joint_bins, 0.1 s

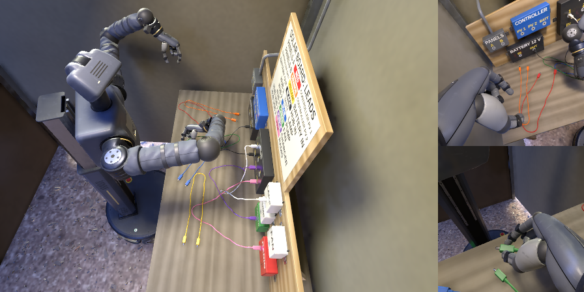R joints 100 14 -125 86 -22 75 117, 350 -28 91, -56 -32 -76, -49 87 -1, 1, tips 16 37 124, 20 59 126, 7 45 62, -10 41 56, -22 41 51. L joints 139 85 -98 123 -69 82 -146, 385 292 361, -6 -25 -97, -97 26 -1, 24, tips 16 -20 125, 15 -74 126, 6 -43 74, -10 -40 66, -22 -39 59. Torso joints 643. Base. Camera 246 -743 1116, 22 52 -83, 95 -32 5

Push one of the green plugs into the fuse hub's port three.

130 126 134 132 119 144 122 0 129 131 126 129 125 126 128 128 128 128 128 128 128 128 128 128 129 128 128 128 128 128 65 128 128 128 128 128 128 128 128 128 128 128 128 128 128 128 129 128 128 128
